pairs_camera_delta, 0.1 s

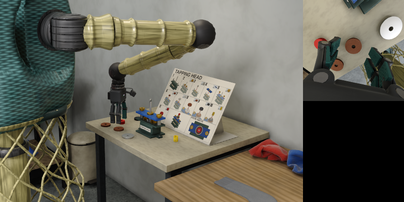R -160 83 2037, 0 96 28, -28 26 -92, 70. Base. Camera 708, 1 -96 -28

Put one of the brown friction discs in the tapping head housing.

position x=-1 y=+12 z=+3 rotation rx=+0.2 ry=+0.2 rz=+0.1 | base forward=+0 left=+0 turn_left=+0.0
